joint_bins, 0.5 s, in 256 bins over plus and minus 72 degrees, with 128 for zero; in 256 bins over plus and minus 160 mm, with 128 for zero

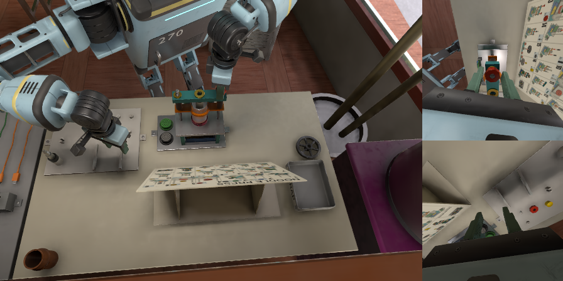R joints 115 88 -92 136 -90 89 -78, 327 -377 143, 0 0 -100, -82 -58 0, 44. L joints 150 5 -108 102 123 -72 132, 383 -37 250, 0 0 -100, 73 -69 0, 39. Torso joints 429. Base. Camera 744 -346 866, -35 27 -90, 56 83 4

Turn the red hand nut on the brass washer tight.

128 128 128 128 128 128 128 101 125 129 131 128 125 126 116 0 129 128 128 128
